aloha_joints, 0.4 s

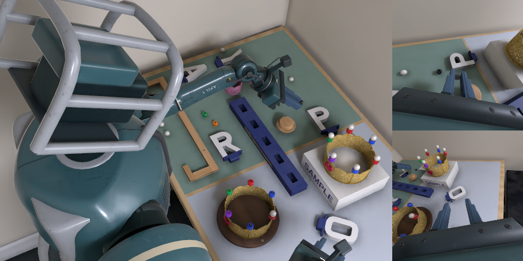R joints -5 54 -14 131 -143 48 16, 438 -219 142, 71 38 -59, 46 -89 -1, 36. L joints 26 14 -6 78 -142 57 -30, 638 218 67, 68 -36 -64, -48 -88 -2, 13. Torso joints 442. Base. Camera -2 -488 1145, 25 55 -80, 90 -43 -1
[0.456, 0.246, -0.112, 1.355, -2.477, 1.002, -0.530, 0.12, -0.094, 0.934, -0.240, 2.279, -2.495, 0.832, 0.285, 0.33, 0.442, 0.000, 0.000, 0.000]

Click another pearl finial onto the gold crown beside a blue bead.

[0.287, 0.241, -0.171, 1.687, -2.447, 1.142, -0.504, 0.00, -0.094, 0.934, -0.240, 2.280, -2.495, 0.834, 0.286, 0.33, 0.441, 0.000, 0.000, 0.000]
